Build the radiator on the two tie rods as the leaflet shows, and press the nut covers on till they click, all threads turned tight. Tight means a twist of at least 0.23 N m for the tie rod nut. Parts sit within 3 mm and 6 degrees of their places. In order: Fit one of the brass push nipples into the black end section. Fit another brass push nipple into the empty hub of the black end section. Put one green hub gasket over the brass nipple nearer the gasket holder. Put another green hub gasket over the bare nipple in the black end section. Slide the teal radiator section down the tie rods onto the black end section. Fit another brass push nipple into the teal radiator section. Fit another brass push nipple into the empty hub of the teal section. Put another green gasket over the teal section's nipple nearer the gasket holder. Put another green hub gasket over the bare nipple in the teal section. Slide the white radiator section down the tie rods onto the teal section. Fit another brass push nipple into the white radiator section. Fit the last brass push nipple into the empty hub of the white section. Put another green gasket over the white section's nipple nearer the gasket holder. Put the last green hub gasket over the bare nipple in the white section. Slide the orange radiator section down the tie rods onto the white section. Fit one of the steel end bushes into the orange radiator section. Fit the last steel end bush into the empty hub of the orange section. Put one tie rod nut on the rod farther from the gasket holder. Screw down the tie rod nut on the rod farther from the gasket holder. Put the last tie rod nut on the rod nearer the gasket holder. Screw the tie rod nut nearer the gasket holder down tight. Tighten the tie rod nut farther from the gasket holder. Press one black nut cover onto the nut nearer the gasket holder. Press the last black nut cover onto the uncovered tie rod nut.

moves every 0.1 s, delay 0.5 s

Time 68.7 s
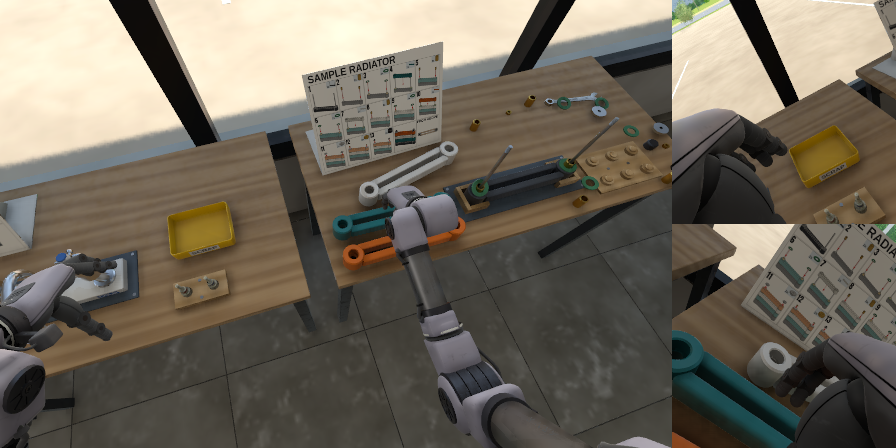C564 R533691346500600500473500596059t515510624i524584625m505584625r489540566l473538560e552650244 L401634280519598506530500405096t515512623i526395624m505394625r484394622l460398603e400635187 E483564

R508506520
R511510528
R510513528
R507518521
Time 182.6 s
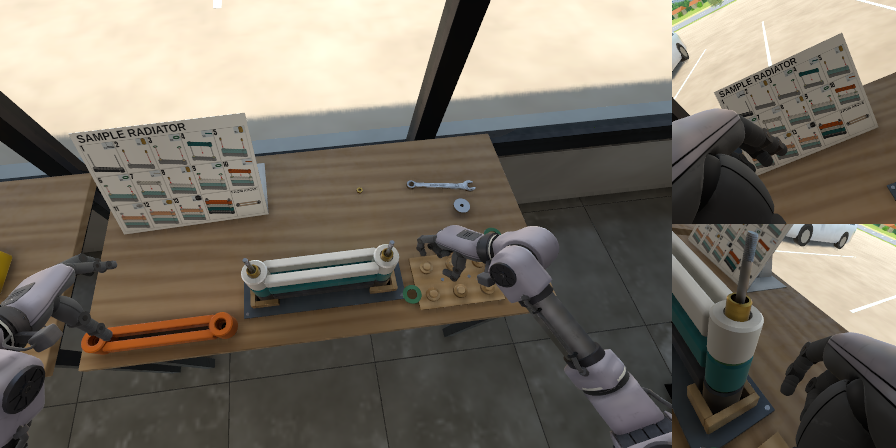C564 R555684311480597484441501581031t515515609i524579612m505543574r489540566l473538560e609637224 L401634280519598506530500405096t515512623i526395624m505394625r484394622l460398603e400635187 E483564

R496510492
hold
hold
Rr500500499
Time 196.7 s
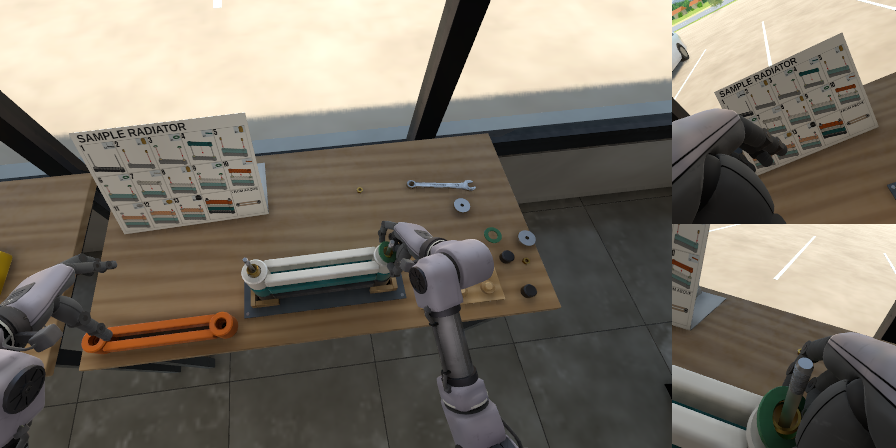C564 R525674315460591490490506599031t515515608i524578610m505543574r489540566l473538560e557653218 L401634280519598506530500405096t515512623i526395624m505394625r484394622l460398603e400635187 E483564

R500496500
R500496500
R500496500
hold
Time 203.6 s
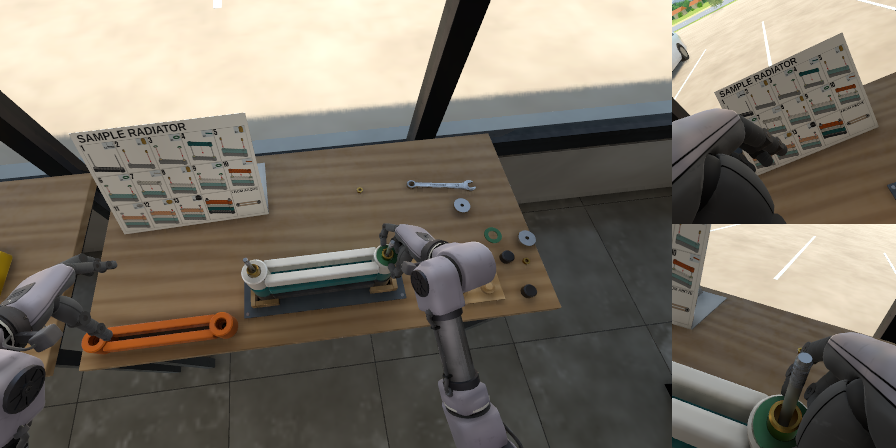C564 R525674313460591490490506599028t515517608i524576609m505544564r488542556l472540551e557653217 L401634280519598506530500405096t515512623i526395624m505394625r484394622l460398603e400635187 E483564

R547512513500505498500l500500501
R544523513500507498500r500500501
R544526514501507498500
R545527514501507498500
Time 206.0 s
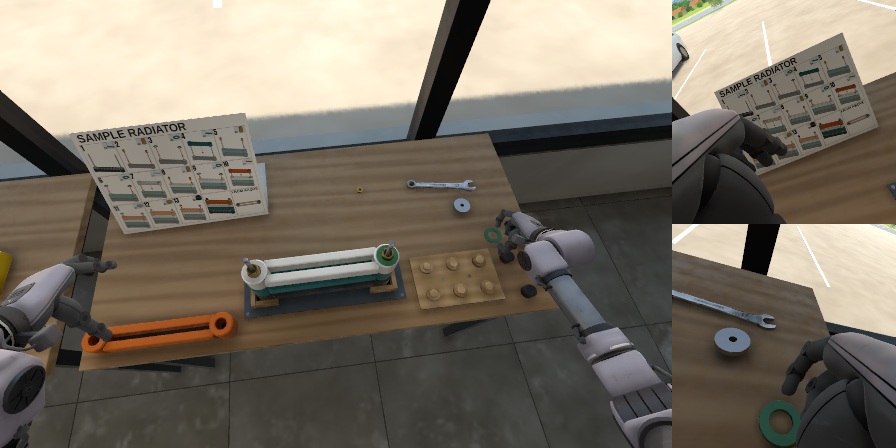C564 R608705339474596503526504596030t515515608i524577609m505544574r489540566l473537559e612634236 L401634280519598506530500405096t515512623i526395624m505394625r484394622l460398603e400635187 E483564

R501515501
R501508501
hold
R500500500500501500500
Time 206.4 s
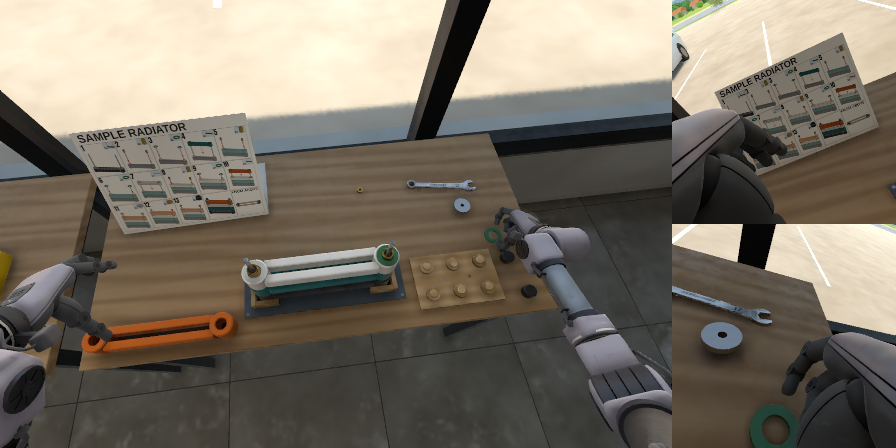C564 R611712345473596503526504596030t515515608i524577609m505544574r489540566l473537559e606636243 L401634280519598506530500405096t515512623i526395624m505394625r484394622l460398603e400635187 E483564

R499500499t500502500i500499500
Rt500505500i499495500
hold
Rt500501500i500498500
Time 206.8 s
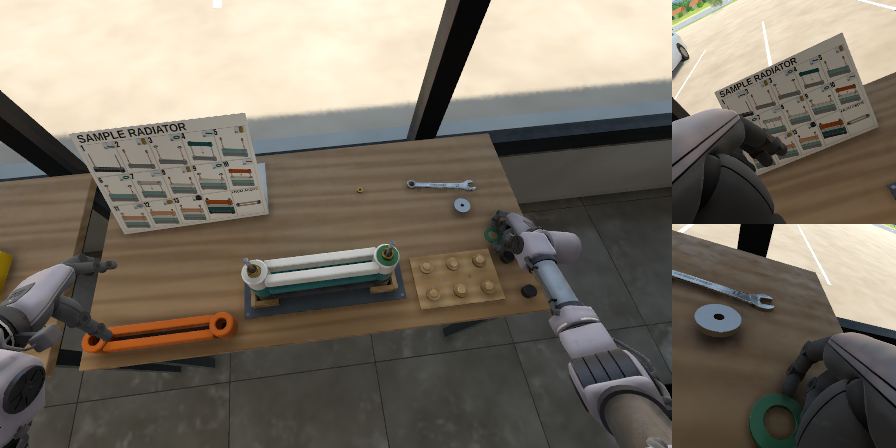C564 R612718346473596503526504596030t515515608i524577609m505544574r489540566l473537559e601637248 L401634280519598506530500405096t515512623i526395624m505394625r484394622l460398603e400635187 E483564

Rt501503499i500497499m500500499r500500499l500500499
Rt501504499i500496499m500500497r500500497l500500498
R500500499t501505499i500495499l500500497
R500494499t500506499i499494499m500500497r500500497
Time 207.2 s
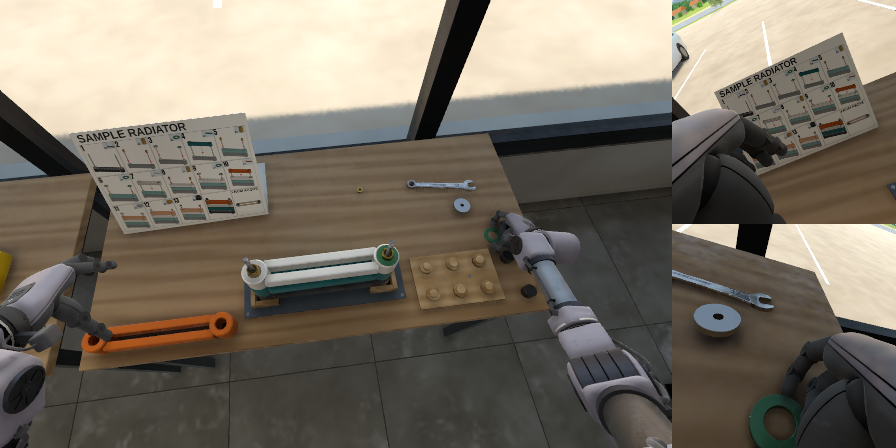C564 R612718346473596504527504596028t515517609i524576609m505544574r489540566l473537559e601637248 L401634280519598506530500405096t515512623i526395624m505394625r484394622l460398603e400635187 E483564

R500485500t500507499m500500497r500500497l500500498
R500472502t501508499i500493498m500500497r500500497l500500498
R500462504500501500500i499492497m500500497r500500497l500500498
R499454507501504502500
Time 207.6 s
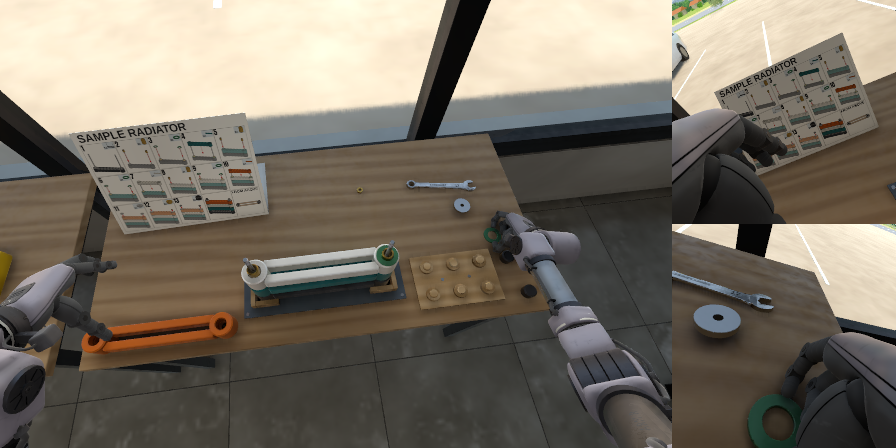C564 R612718346473596504527504596027t515517608i523575609m505544573r489540565l473537558e601637248 L401634280519598506530500405096t515512623i526395624m505394625r484394622l460398603e400635187 E483564

R498450511501506503500t502508498m500500497r500501497l500501498
R497449515501507503500
R496448517501508504500m500500497l500501498
R496449517501508504500m500501498r500501499
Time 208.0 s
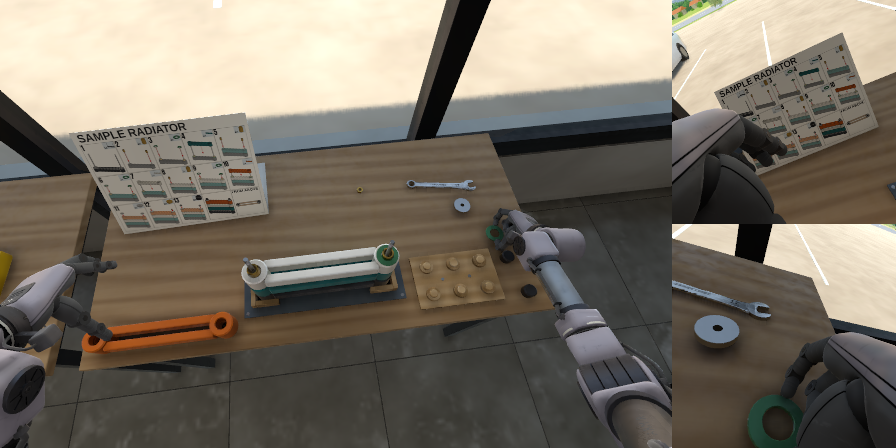C564 R612710346474596504527504596027t514518609i523575610m505544568r489540560l473537555e607635244 L401634280519598506530500405096t515512623i526395624m505394625r484394622l460398603e400635187 E483564

R497449517501508504500
R497448517501509504500m500501499r500501499l500501499
R496449517501509504500
R496449517501508504500
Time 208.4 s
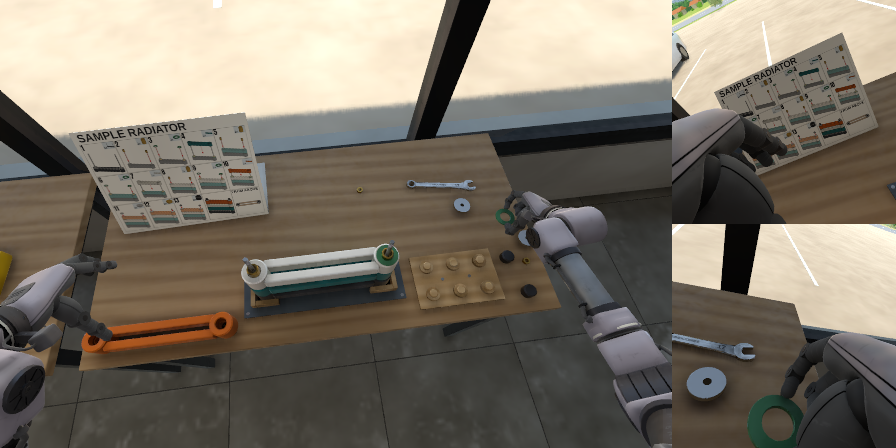C564 R611690351471595507535504593027t515517609i523575610m505544565r488541557l473538553e616628243 L401634280519598506530500405096t515512623i526395624m505394625r484394622l460398603e400635187 E483564

R496450516501508503500
R497456514501507503500
R498467511501505502500
R499481506501503501500
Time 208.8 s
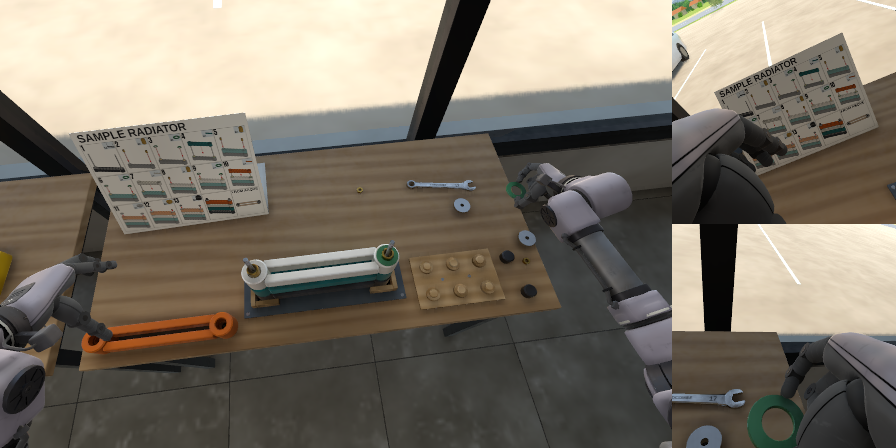C564 R609671357467594512545504589027t515517609i523575610m505545563r488542556l473539552e621622246 L401634280519598506530500405096t515512623i526395624m505394625r484394622l460398603e400635187 E483564

R499494502500501501500
R500500500
R500501500
B500501500
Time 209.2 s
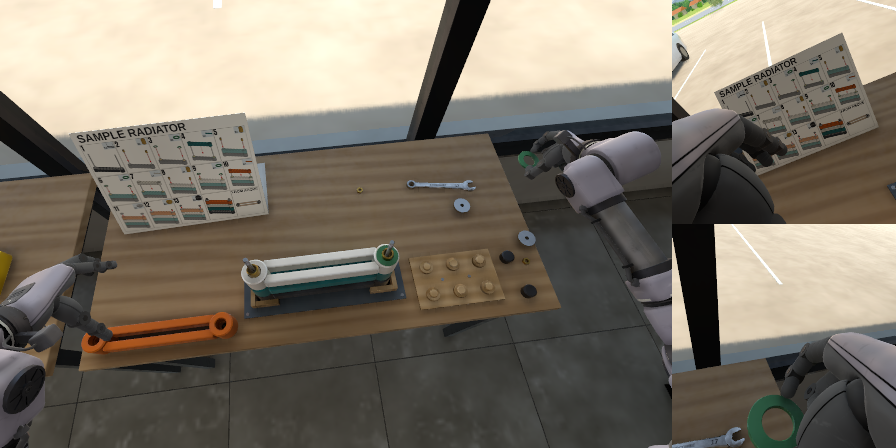C564 R608650364465592518555505583027t515517609i523575610m505545563r488542556l472539551e623616253 L401634280519598506530500405096t515512623i526395624m505394625r484394622l460398603e400635187 E483564

B500504500
B500509499
B499515498
B498522497
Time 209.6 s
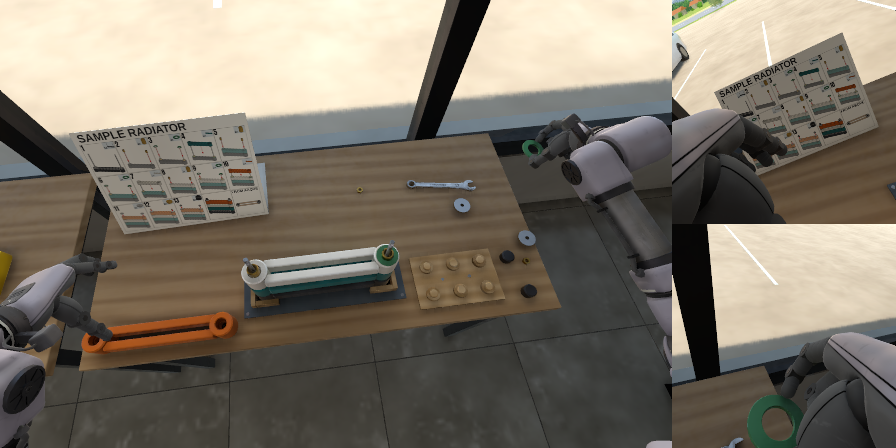C564 R607646366463591519557506582027t515517609i523575610m505545563r488542556l472539551e623615255 L401634280519598506530500405096t515512623i526395624m505394625r484394622l460398603e400635187 E483564

B498528497
B498535496
B497540495
B497546494
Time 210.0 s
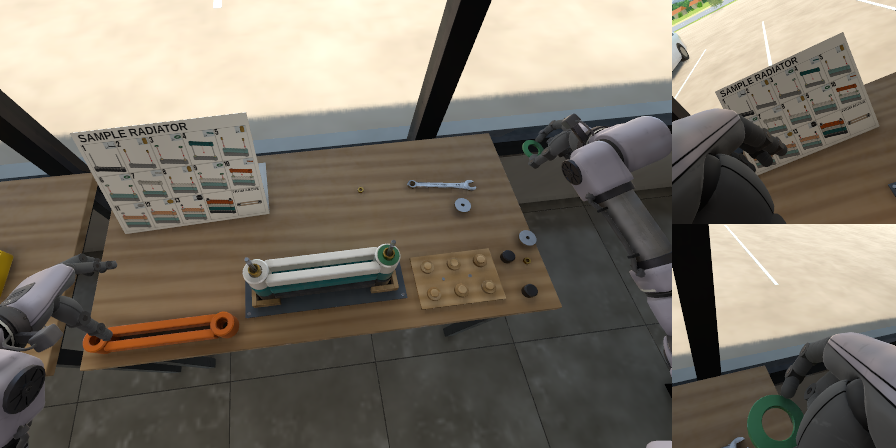C564 R607646366464591519557506582027t515517609i523575610m505545563r488542556l472539551e623615255 L401634280519598506530500405096t515512623i526395624m505394625r484394622l460398603e400635187 E483564

B496551494
B496555494
B496560493
B496564492
